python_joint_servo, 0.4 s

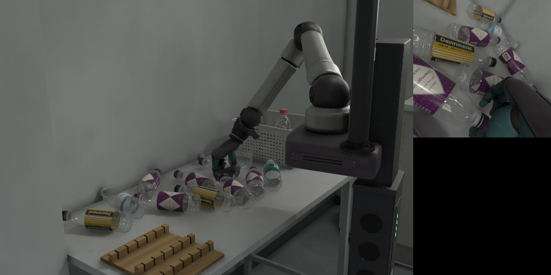R joints 60 66 38 111 16 10 -107, 451 -71 801, 0 0 -100, 65 76 0, 22, tips 15 21 124, 15 73 125, 6 43 74, -10 40 66, -21 39 59. Torso joints 736. Base. Camera -303 1418 1453, 46 -84 -29, -88 -48 -2
arm.servo_j([1.053, 1.150, 0.668, 1.946, 0.276, 0.170, -1.863])
arm.gripper.move(0.022)
arm.move_thumb(0.015, 0.021, 0.124)
arm.move_index(0.015, 0.073, 0.125)
arm.move_middle(0.006, 0.043, 0.074)
arm.move_ring(-0.010, 0.040, 0.066)
arm.move_little(-0.021, 0.039, 0.059)
torso.move(0.736)
base.move(0.000, 0.000, 0.000)

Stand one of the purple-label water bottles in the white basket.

arm.servo_j([1.053, 1.192, 0.663, 1.931, 0.262, 0.150, -1.874])
arm.move_thumb(0.015, 0.023, 0.124)
arm.move_index(0.016, 0.071, 0.125)
arm.move_little(-0.021, 0.039, 0.060)
